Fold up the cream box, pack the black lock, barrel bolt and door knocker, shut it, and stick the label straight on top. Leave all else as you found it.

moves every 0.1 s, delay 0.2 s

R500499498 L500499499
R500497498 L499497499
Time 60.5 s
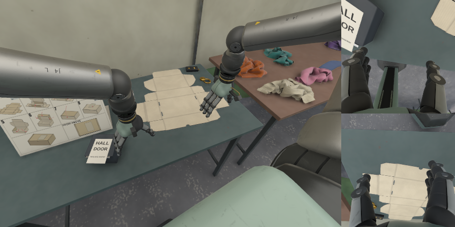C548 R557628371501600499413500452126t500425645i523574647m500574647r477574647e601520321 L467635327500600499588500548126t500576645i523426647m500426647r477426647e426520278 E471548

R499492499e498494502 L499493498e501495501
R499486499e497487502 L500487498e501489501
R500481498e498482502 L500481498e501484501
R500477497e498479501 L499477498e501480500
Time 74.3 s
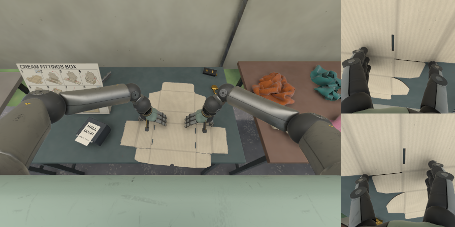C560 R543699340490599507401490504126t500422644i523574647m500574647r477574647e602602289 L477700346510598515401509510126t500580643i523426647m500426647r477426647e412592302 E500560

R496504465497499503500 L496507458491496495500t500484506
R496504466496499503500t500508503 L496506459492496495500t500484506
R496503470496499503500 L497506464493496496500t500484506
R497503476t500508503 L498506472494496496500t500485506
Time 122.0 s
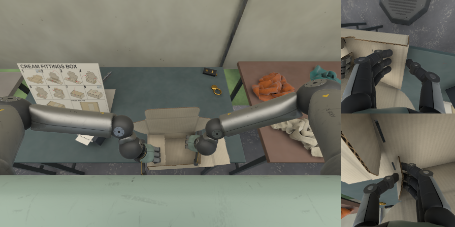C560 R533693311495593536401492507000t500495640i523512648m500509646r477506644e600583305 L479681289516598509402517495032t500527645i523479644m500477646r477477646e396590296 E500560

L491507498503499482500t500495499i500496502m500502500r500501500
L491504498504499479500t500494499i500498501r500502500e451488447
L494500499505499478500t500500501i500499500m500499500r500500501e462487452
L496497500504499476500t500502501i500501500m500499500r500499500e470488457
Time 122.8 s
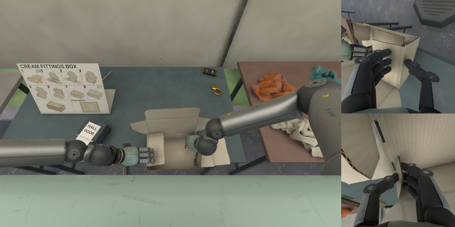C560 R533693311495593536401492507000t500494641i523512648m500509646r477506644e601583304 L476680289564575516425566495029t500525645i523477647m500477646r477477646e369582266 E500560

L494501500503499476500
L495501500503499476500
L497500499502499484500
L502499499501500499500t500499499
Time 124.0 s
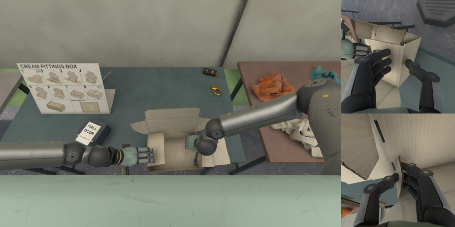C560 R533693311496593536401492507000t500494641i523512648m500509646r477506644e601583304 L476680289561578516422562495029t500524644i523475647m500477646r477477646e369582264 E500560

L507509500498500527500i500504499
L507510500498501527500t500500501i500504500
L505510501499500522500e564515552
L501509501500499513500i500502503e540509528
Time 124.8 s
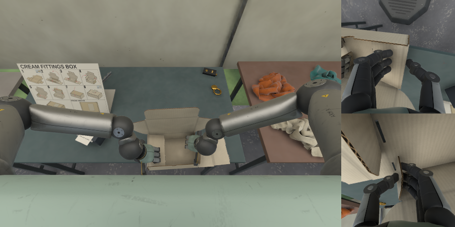C560 R533693311495593536401492507000t500495640i523512648m500509646r477506644e600583305 L479682289516598510402516494031t500527646i523480643m500478646r477477646e396590296 E500560

Lt500497499i500498506
L496511500501499499500i500497506
L494509499502499489500i500496506
L492506498503499482500t500496499i500495506
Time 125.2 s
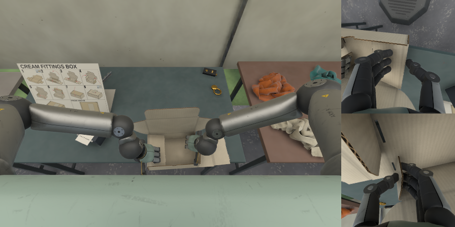C560 R533693311495593536401492507000t500495640i523512648m500509646r477506644e600583305 L479681289517598510402517495032t500526645i523480644m500477647r477477646e396589296 E500560

L492503498504499479500i500494505
L494500498504499477500t500499500
L495497499504499477500t500501500i500498500
L495498500504498476500i500498500
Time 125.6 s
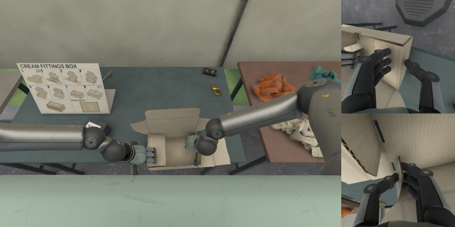C560 R533692311496593536401493507000t500494640i523512648m500509646r477506644e601583304 L477681289547588513412548494029t500523645i523474651m500477647r477477646e374584273 E500560

L495499500504498475500
L494499500503499475500i500500499
L493500500503499476500i500501498e497502488
L494500500503498476500i500502497
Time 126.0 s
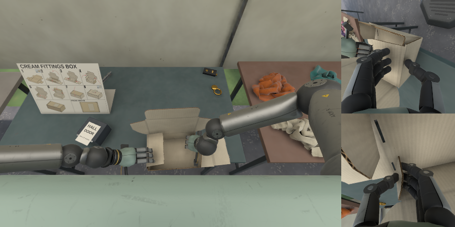C560 R533693311495593536401492507000t500494641i523512648m500509646r477506644e601583304 L475679289574565517435576495030t500524645i523473650m500477647r477477646e367582260 E500560

L495500499503499476500i500504496
L497500498502499484500
L502499499500500500500i500502499
L506499500499501513500
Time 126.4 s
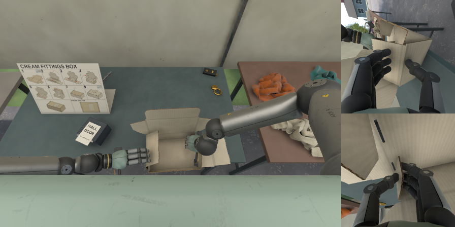C560 R533693311496593536401492507000t500494641i523512648m500509646r477506644e601583304 L473679289590538521462592498031t500525645i523477646m500477647r477477646e368586257 E500560

L508499501499501521500t500499500
L508500501498501524500
L508502500498501525500
L507503500498501526500e509501524
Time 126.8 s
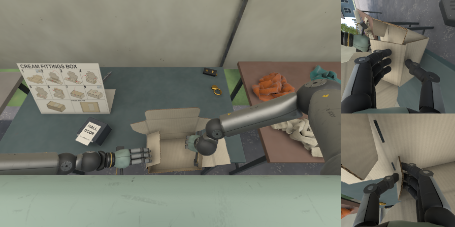C560 R533693311495593536401492507000t500495640i523512648m500509646r477506644e601583304 L475679289577561519439579496030t500525645i523477646m500477647r477477646e367582259 E500560

L506504500497501526500i500502500
L506505500497500526500
L507507500497500527500i500504500
L507509500497501527500i500504500
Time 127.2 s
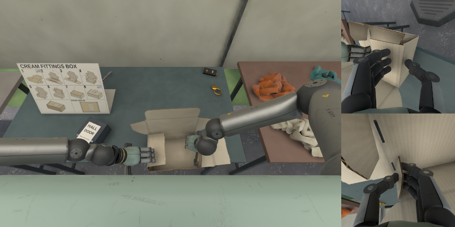C560 R533693311495593536401492507000t500494640i523512648m500509646r477506644e601583304 L477680289554583515417555495030t500524645i523474646m500477647r477477646e370582267 E500560

L507510500498501526500i500505501
L505509501499500522500
L501509501500499514500
Lt500499500i500501504
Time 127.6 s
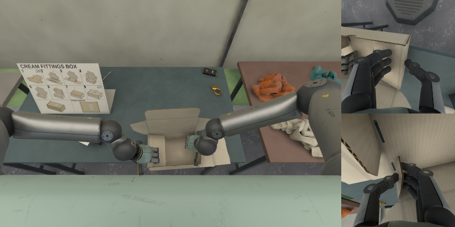C560 R533693311495593536401492507000t500495640i523512648m500509646r477506644e600583304 L479682289519598510402520495031t500525645i523479644m500477647r477477646e393590293 E500560

Li500499505
Li500498505
Lt500497499i500498505
L497511500501500502500i500497505
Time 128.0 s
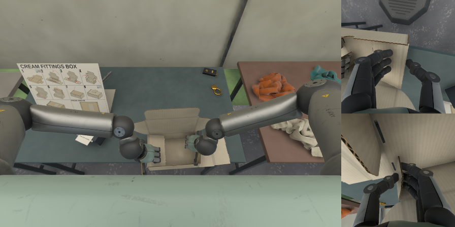C560 R533693311495593536401492507000t500495640i523512648m500509646r477506644e600583305 L479681289516598510401516494032t500527645i523480644m500477647r477477646e396590296 E500560

L495509499502499493500t500497499i500496506e474498479
L493507497503498484500t500497499i500496506e450492457
L491504497504499479500t500496499i500494505
L493501497504499478500t500498500i500495504
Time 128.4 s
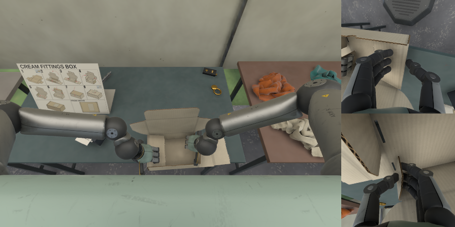C560 R533693311495593536401492507000t500495640i523512648m500509646r477506644e600583304 L478681289525596510403525494031t500525645i523480646m500477647r477477646e391589292 E500560

L495498498504499477500t500501500i500498501
L496497499504499476500i500498500
L495498499504499476500
L494499500503499476500i500499499
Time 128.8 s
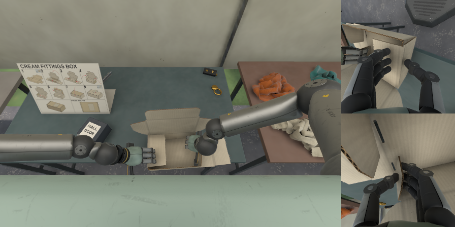C560 R533693311496593536401492507000t500494640i523512648m500509646r477506644e601583304 L477680288555582515417556494029t500524645i523474650m500477647r477477646e372584270 E500560

L493500500503498475500i500501498
L493500499503498475500i500502498
L494500499503499476500i500504497
L496500499503499479500
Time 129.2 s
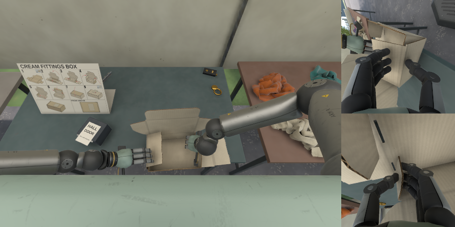C560 R533693311495593536401492507000t500494640i523512648m500509646r477506644e601583304 L475679288580557519443582495031t500525645i523474649m500477647r477477646e367582259 E500560

L500500499501500493500t500499500
L504499500500500508500e498493506
L508498501499500518500t500498500
L509500501498501524500
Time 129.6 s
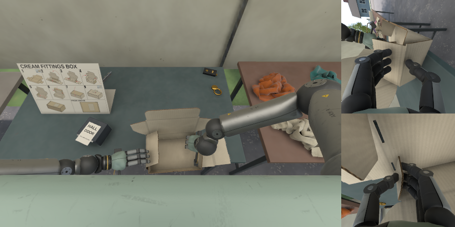C560 R533693311496593536401493507000t500494641i523512648m500509646r477506644e601583304 L473679288589541521459591497031t500526645i523477646m500477647r477477646e368586256 E500560

L508501500497501526500
L507502500497501526500
L506503500497501526500
L506505500497501526500t500501500i500503500
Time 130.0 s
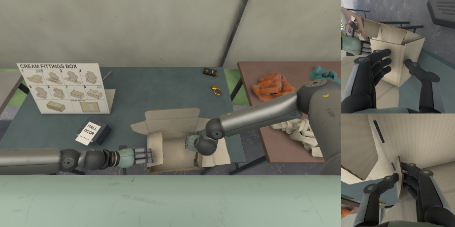C560 R533693311495593536401492507000t500494641i523512648m500509646r477506644e601583304 L476679289570569518431572495030t500524645i523475647m500477647r477477646e367582260 E500560

L506506500497501526500i500504500
L507508500497501526500
L507509500498501526500i500505500e557517561
L506510500498500525500i500504501
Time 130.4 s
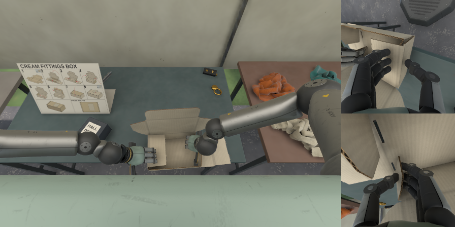C560 R533693311496593536401493507000t500494641i523512648m500509646r477506644e601583304 L478681289540590513409542494030t500525645i523475646m500477647r477477646e375585274 E500560

L503509501499500518500
hold
L496510500501499504500t500498500i500500504
Lt500497500i500499505m500500499
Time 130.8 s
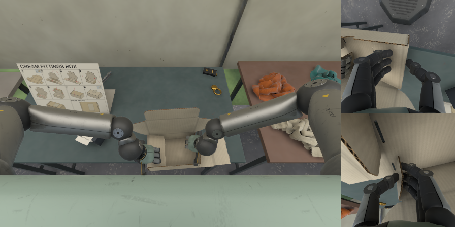C560 R532693311495593536401492507000t500495640i523511648m500509646r477506644e599583305 L479682289515598510401516494032t500527645i523480643m500477647r477477646e396590296 E500560

Li500498505
Lt500497500i500498506
Lt500497499
R501504501498499499500t500507497i500493497m500494498r500496499 L497511500501500501500i500497505
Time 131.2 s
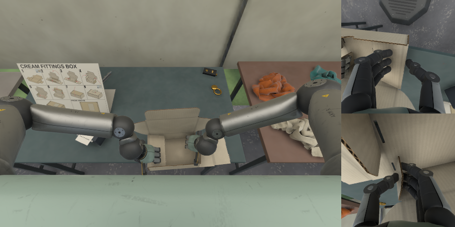C560 R533693311495593536401492507000t500495640i523512648m500509646r477506644e600583305 L479681289516598510402516494031t500526645i523479644m500477646r477477646e397590296 E500560

R502503501498497499500t500499500i500501500m500499500r500499500 L496509499499500496500t500496499i500496505
R502502501498495498500m500501500r500501500 L496508499499499495500i500495505
R503501500499495498500 L498507499500499498500
R503499500499495498500t500499500i500500499m500501500r500501500 Lt500499499
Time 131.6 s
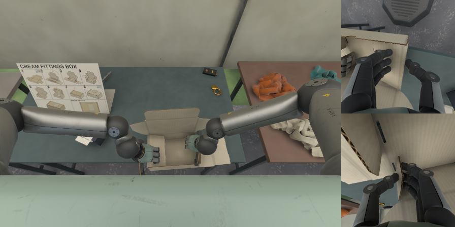C560 R533693311495594535400493504000t500493641i523513648m500510646r477507645e600582305 L479681289521597508403522494030t500525645i523478647m500477646r477477646e392589293 E500560

R503498500499495498500t500499500i500501500r500502500 Lt500501500i500496503
R502497500500495499500t500495501i500505499m500505500r500506500
R502496499500495499500t500486503i500510499m500511500r500511501 L500507499
R504497494499496499500t500481504i500511499m500513501r500514502e508501494 Lt500501500i500495502
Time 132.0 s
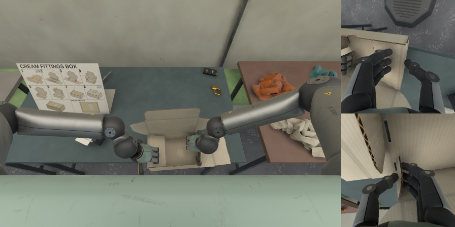C560 R534692310495594533400496496003t500491641i523515648m500512646r477510645e601580305 L479681288523597507403523494029t500524645i523478648m500477646r477477646e390588290 E500560

R506498485498498499500t500485503r500511502e512506490 Li500496501
R506498479t500495501i500499499m500501500r500503501
R505499479498500500500t500498501i500499500m500501500r500502501 Li500497500
R503500479497500500500m500499500r500501500
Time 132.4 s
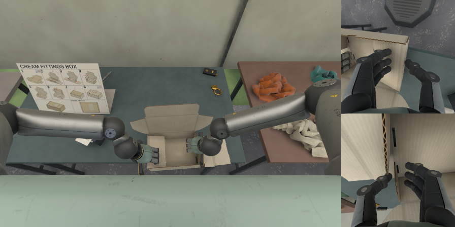C560 R536691306495595531400497492029t500476644i523525647m500523647r477522646e604581303 L479681288523597507403523494030t500525645i523476648m500477646r477477646e390588290 E500560

R503500480497500499500
R502500478497500499500
R501501477496500500500 Li500498501
R501501482497500500500m500501500e499502500
